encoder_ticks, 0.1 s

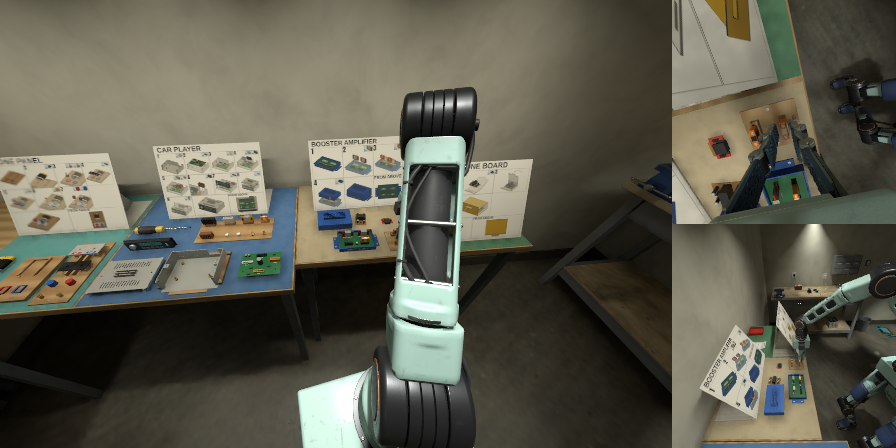R joints 20 42 -14 94 14 45 59, 496 -262 41, 0 1 -100, -99 14 0, 22. Torso joints 376. Base. Head -14 44. Camera 0 115 665, 70 -18 -69, -24 -97 0
2272,2529,1890,3116,2204,2565,2715,22,376,0,0,2048,1888,2548

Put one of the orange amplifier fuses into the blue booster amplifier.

2272,2529,1890,3115,2204,2565,2715,0,376,0,0,2048,1887,2547
